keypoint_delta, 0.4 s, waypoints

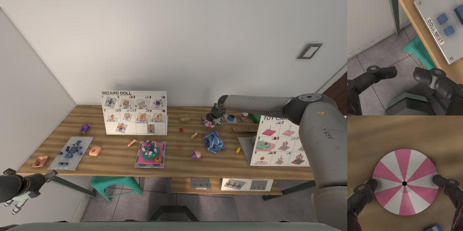R 274 656 576, 9 89 44, 98 0 -19, 80, tips 0 -50 145, 23 96 134, 0 48 146, -23 94 136. L -596 605 142, -36 89 26, 58 -1 82, 20, tips 0 20 129, 23 -103 129, 0 -18 130, -23 -103 129. Base. Head 0 46. Camera 677, 0 72 69, 100 0 0

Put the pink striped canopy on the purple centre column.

R501505500518501494481501502t500522498i500489507m500467496r500492505 L500500501503500503498500495t500501500i500500501m500500500r500500500 B500500500
